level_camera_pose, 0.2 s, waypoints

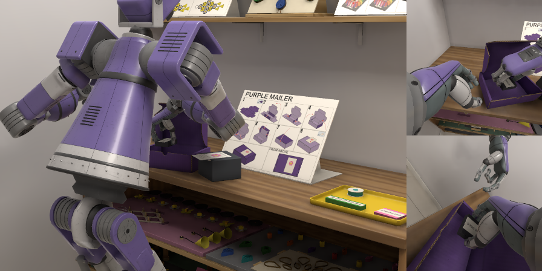R -146 429 2069, 11 97 22, -89 0 45, 49, tips 15 10 124, 24 74 126, 6 75 126, -10 43 56. L -283 391 2082, 54 82 -21, -36 0 -93, 31, tips 15 -24 125, 24 -70 126, 6 -70 125, -10 -40 66. Base. Camera 524, 0 19 98, 100 0 0
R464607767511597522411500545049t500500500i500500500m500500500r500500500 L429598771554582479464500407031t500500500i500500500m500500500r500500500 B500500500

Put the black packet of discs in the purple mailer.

R465615769511597522411500545034t501518498i499491499m500490498r500499501 Li500499500
